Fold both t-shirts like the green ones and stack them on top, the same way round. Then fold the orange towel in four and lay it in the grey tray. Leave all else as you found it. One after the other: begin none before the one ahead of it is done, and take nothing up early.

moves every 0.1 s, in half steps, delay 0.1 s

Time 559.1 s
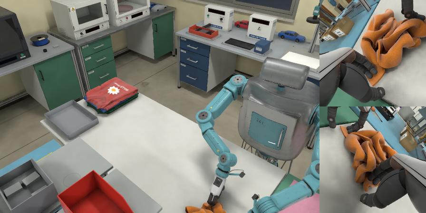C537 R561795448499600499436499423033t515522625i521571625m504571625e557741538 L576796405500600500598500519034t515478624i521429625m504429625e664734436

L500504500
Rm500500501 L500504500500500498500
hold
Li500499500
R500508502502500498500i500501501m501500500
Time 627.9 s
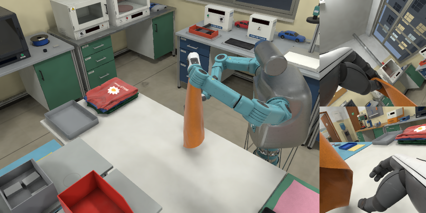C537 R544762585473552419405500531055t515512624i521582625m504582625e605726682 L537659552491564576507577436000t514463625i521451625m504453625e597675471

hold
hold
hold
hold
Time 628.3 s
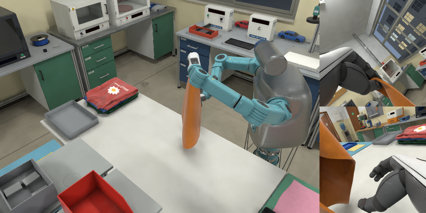C537 R544762585473552419405500531055t515512624i521582625m504582625e605726682 L537659552491564576507577436000t514463625i521451625m504453625e597675471

hold
hold
hold
hold
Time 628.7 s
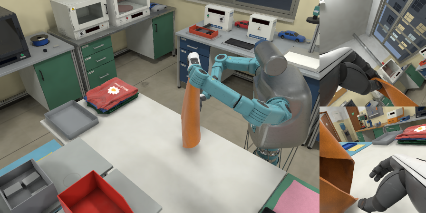C537 R544762585473552419405500531055t515512624i521582625m504582625e605726682 L537659552491564576507577436000t514463625i521451625m504453625e597675471

hold
hold
hold
hold
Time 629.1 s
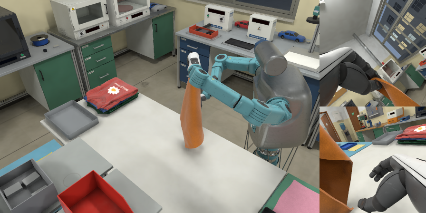C537 R544762585473552419405500531055t515512624i521582625m504582625e605726682 L537659552491564576507577436000t514463625i521451625m504453625e597675471

hold
hold
hold
hold
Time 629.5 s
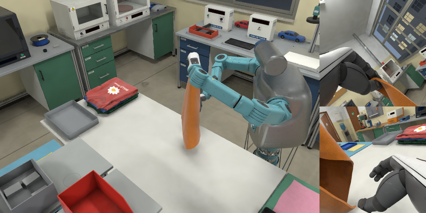C537 R544762585473552419405500531055t515512624i521582625m504582625e605726682 L537659552491564576507577436000t514463625i521451625m504453625e597675471

hold
hold
hold
hold
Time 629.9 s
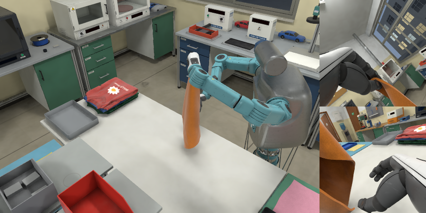C537 R544762585473552419405500531055t515512624i521582625m504582625e605726682 L537659552491564576507577436000t514463625i521451625m504453625e597675471

hold
hold
hold
hold
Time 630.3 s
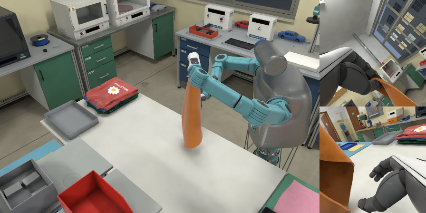C537 R544762585473552419405500531055t515512624i521582625m504582625e605726682 L537659552491564576507577436000t514463625i521451625m504453625e597675471

hold
hold
hold
hold
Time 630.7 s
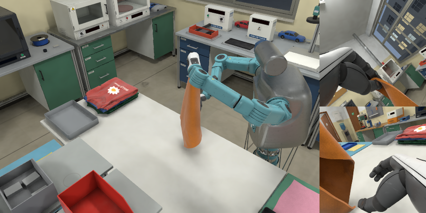C537 R544762585473552419405500531055t515512624i521582625m504582625e605726682 L537659552491564576507577436000t514463625i521451625m504453625e597675471

hold
hold
hold
hold
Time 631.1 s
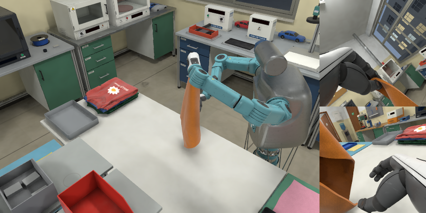C537 R544762585473552419405500531055t515512624i521582625m504582625e605726682 L537659552491564576507577436000t514463625i521451625m504453625e597675471

hold
hold
hold
hold
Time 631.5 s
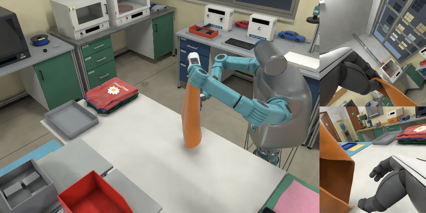C537 R544762585473552419405500531055t515512624i521582625m504582625e605726682 L537659552491564576507577436000t514463625i521451625m504453625e597675471

hold
hold
hold
hold
